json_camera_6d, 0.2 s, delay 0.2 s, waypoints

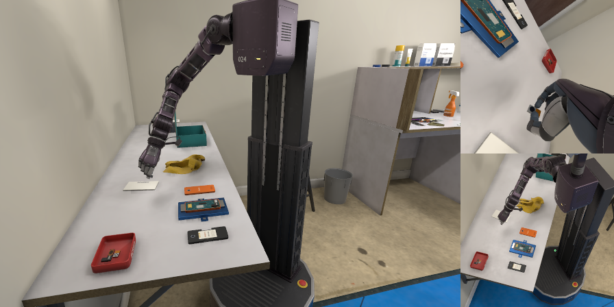R -307 86 961, -35 84 42, 0 45 -89, 3, tips 15 27 90, 16 48 92, 6 37 53, -9 35 47, -18 35 43. Base. Camera 1257, -1 -94 -34
{"arm": {"position": [-0.307, 0.086, 0.961], "rotation": [0.937, 0.311, 0.156, 0.000, 0.448, -0.894], "gripper": 0.003, "thumb": [0.015, 0.027, 0.090], "index": [0.016, 0.048, 0.092], "middle": [0.006, 0.037, 0.053], "ring": [-0.009, 0.035, 0.047], "little": [-0.018, 0.035, 0.043]}, "base": [0.000, 0.000, 0.000]}

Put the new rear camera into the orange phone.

{"arm": {"position": [-0.278, 0.095, 0.945], "rotation": [0.884, 0.451, 0.121, -0.100, 0.436, -0.894], "gripper": 0.000, "thumb": [0.015, 0.031, 0.088], "index": [0.017, 0.043, 0.090], "middle": [0.006, 0.038, 0.053], "ring": [-0.009, 0.035, 0.047], "little": [-0.018, 0.035, 0.043]}, "base": [0.000, 0.000, 0.000]}
